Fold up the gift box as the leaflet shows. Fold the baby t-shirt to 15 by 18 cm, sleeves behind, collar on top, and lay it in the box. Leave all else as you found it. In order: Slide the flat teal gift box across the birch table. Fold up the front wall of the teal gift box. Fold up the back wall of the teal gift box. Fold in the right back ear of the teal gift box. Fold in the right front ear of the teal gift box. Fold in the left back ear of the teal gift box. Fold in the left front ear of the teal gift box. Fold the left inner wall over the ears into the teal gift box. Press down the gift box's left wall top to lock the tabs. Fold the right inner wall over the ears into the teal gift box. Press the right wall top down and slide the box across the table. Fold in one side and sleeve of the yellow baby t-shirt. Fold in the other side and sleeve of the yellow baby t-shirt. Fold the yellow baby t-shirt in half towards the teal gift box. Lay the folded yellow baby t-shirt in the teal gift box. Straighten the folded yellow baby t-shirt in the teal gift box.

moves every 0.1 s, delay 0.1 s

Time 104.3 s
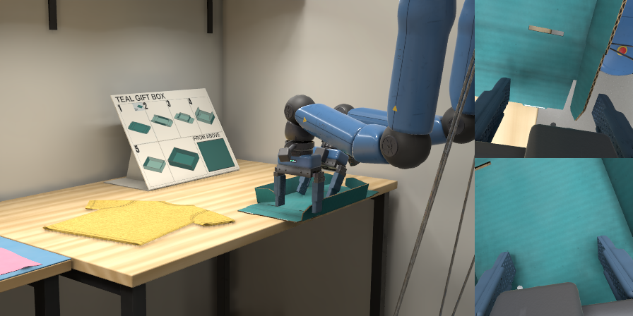C509 R554600697464588468433500575094e641548671 L539597647499600500579500438094e585548583

hold
L495503503
L490505505
L485504507
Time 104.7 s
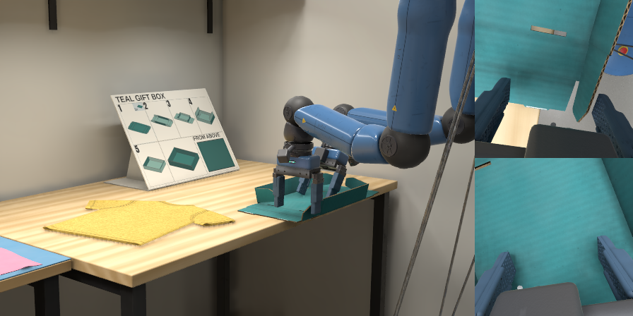C509 R554600697464588468433500575094e641548671 L537597648500600500579500438094e584548583

L483503510
L481502515
L481501518
L486500521
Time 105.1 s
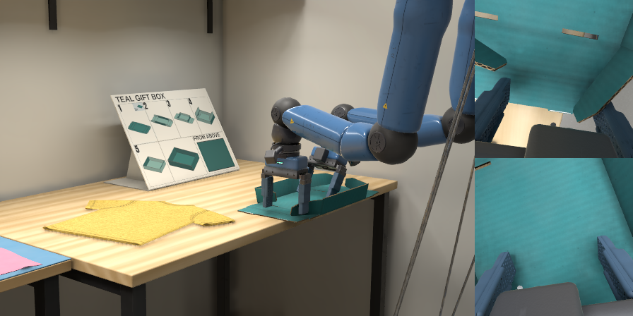C509 R554600697464588468433500575094e641548671 L530598653500600500579500438094e580547589

L492501524
L501501524
L509501523
L513501522
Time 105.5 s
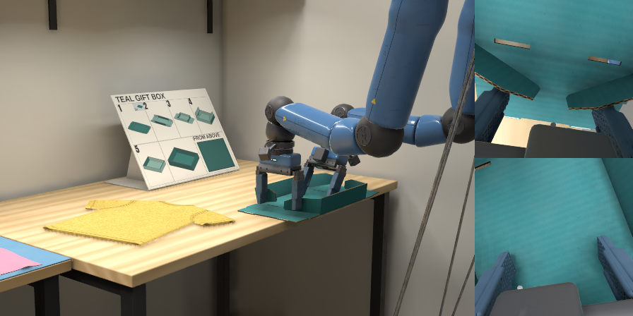C509 R554600697464588468433500575094e641548671 L529598662500600500579500438094e575544597

L514501521
L513501520
L512501518
L509501514
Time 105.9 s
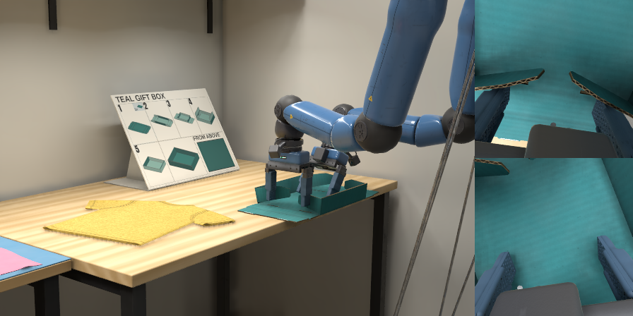C509 R554600697464588468433500575094e641548671 L535598671499600500579500438094e574543602

L506501510
L503501506
hold
hold
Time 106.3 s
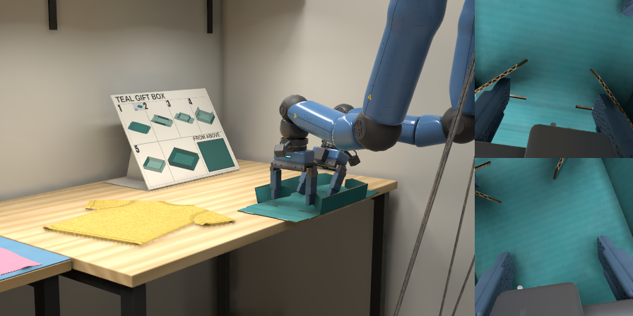C509 R554600697464588468433500575094e641548671 L538598674499600500579501438094e575542604

hold
hold
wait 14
L496501497
L492500493
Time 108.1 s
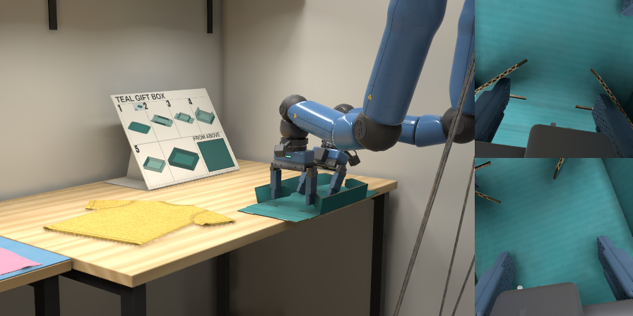C509 R554600697464588468433500575094e641548671 L538598674499600500579501438094e575542604

L488500489
L486499486
L484498481500497500500
L483498477500494500496
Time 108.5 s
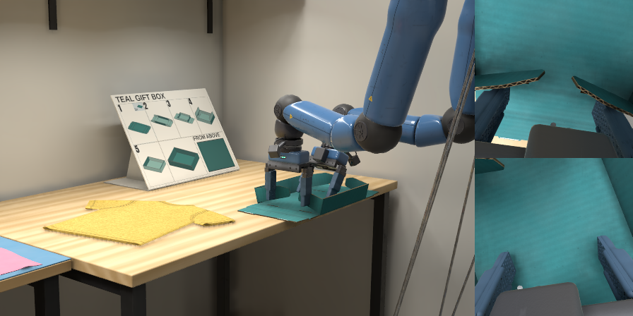C509 R554600697464588468433500575094e641548671 L533598669500600500579500438094e574543601

L483497476500491500500
L484496477500488500492
L487497480500486499500
L491498485501486498488
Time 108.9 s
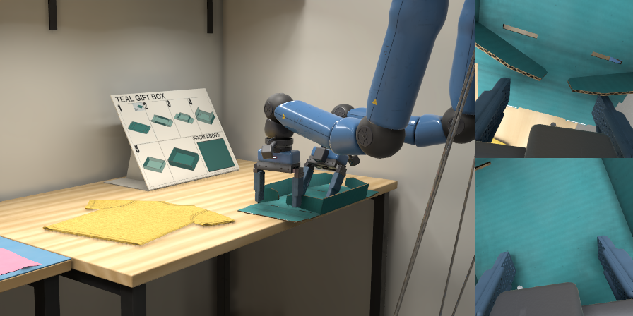C509 R554600697464588468433500575094e641548671 L526596658499600501586501449094e575545595

L495499487502486497500
L497499488502485497495
L499499489502485496500
L500499489502485496496
